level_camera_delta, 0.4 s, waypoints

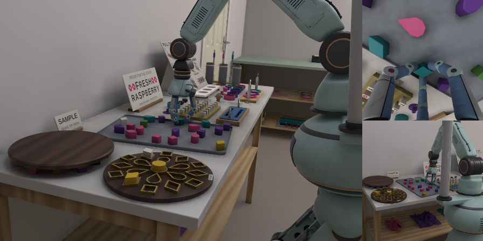R 14 339 1216, 1 100 0, -100 1 10, 26, tips 0 -20 147, 19 11 147, -18 11 147. Base. Camera 365, 1 27 96, 100 -5 0

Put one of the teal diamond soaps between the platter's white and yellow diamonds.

R500497500500500500483t500506497i493496496m508495496 B500500500
